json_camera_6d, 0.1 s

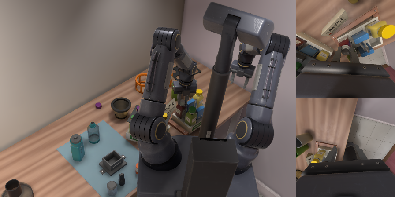R 466 -78 1760, -3 73 68, 88 35 -33, 58. L 174 14 1729, -4 73 68, 99 -6 12, 26. Base. Camera 2092, 4 -73 -68
{"right": {"position": [0.466, -0.078, 1.760], "rotation": [0.477, -0.591, 0.651, 0.879, 0.347, -0.328], "gripper": 0.058}, "left": {"position": [0.174, 0.014, 1.729], "rotation": [-0.131, -0.682, 0.720, 0.991, -0.061, 0.123], "gripper": 0.026}, "base": [0.000, 0.000, 0.000]}

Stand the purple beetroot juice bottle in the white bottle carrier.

{"right": {"position": [0.466, -0.078, 1.760], "rotation": [0.477, -0.591, 0.650, 0.879, 0.346, -0.329], "gripper": 0.058}, "left": {"position": [0.174, 0.017, 1.731], "rotation": [-0.131, -0.682, 0.720, 0.991, -0.061, 0.123], "gripper": 0.021}, "base": [0.000, 0.000, 0.001]}
